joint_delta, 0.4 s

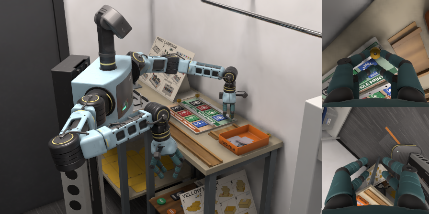R joints 89 88 -78 137 90 -91 -131, 364 -299 191, 17 0 -98, -98 0 -17, 30, tips 19 -23 131, 19 23 131, -19 23 131, -19 -23 131. L joints 50 65 -54 73 -105 84 -79, 492 485 28, 0 0 -100, 13 -99 0, 17, tips 20 16 130, 19 -17 131, -19 -5 127, -19 5 127. Torso joints 734. Base. Camera 636 -1456 1018, -22 87 -44, 97 24 -2

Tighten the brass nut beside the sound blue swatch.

R500500500500500500500501t500500500i500501501m500500500r500499499 L501499500501500501501512t500507501i500492500m500490502r500510502 B500500500
